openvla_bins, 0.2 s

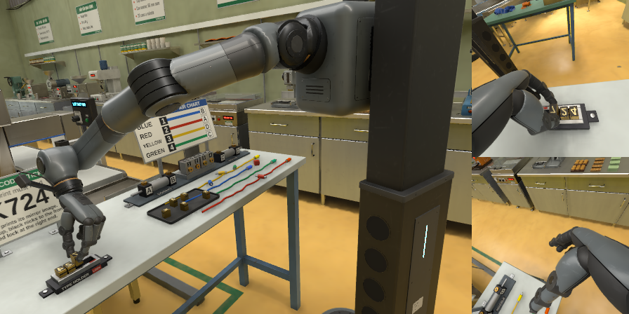R 312 -347 1341, -68 69 26, 43 8 90, 96, tips 17 -13 122, 29 106 123, 6 107 125, -18 107 121. L -358 216 711, -12 99 -1, -96 -11 26, 7, tips 16 -30 123, 25 -62 124, 6 -45 64, -13 -42 57. Base. Camera 445, -8 -95 -30

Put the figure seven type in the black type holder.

128 128 128 128 128 128 255 128 128 128 128 128 128 128 128 128 128 128 128 128 132 128 128 127 127 0 129 128 128 128 128 128 128 128 128 128 127 128 128 128 128
